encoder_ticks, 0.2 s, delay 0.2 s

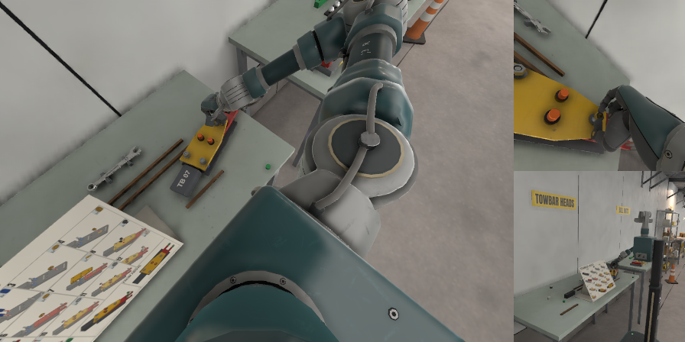R joints 83 73 -118 116 -155 38 -105, 482 -269 62, 4 1 -100, 99 9 4, 5, tips 17 33 106, 19 60 108, 7 45 63, -10 43 56, -22 42 51. Torso joints 794. Base. Head -49 69. Camera 89 -48 639, 23 -27 -93, -76 -65 0
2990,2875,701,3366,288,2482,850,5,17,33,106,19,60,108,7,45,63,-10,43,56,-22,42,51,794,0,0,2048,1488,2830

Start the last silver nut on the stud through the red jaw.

2978,2870,703,3359,275,2477,862,0,17,36,104,19,53,105,7,45,63,-11,42,56,-21,41,52,794,0,0,2048,1488,2830
